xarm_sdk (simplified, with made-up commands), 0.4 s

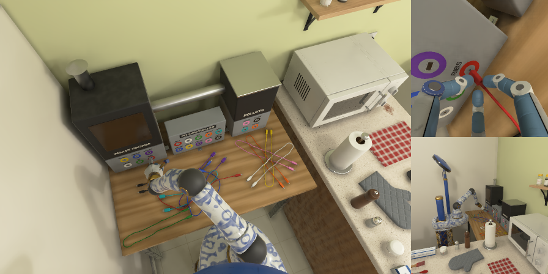R 631 286 60, 76 1 -65, -65 0 -76, 18, tips 0 -19 146, 14 7 146, -15 6 146. Base. Camera 9 180 1335, 47 -15 -87, -32 -95 -1
arm.set_servo_cartesian([631.4, 286.0, 60.0, -130.3, 0.3, -89.8])
arm.set_gripper_position(105)
arm.move_thumb(0.0, -18.8, 146.4)
arm.move_index(13.7, 6.6, 145.6)
arm.move_middle(-15.3, 5.8, 146.3)
base.move(0.0, 0.0, 0.0)

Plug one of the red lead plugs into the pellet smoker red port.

arm.set_servo_cartesian([629.2, 286.4, 60.3, -130.4, 0.2, -89.8])
arm.set_gripper_position(104)
arm.move_thumb(0.0, -16.4, 146.4)
arm.move_index(12.9, 8.0, 146.4)
arm.move_middle(-14.2, 8.2, 146.3)
base.move(-0.1, 0.1, 0.0)
